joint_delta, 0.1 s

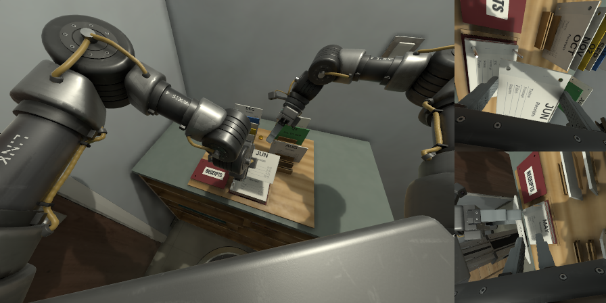R joints 105 47 -110 96 -62 48 94, 478 -240 203, -34 57 -75, 69 -39 -61, 20. L joints 108 -14 -111 112 -55 -28 -88, 428 -146 151, 43 -40 -81, 71 -41 57, 104. Torso joints 801. Base. Camera 125 -14 611, 62 -11 -78, -18 -98 0

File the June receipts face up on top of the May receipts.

R509479486486538420493500 L488508512449504624461490 T499 B500500500
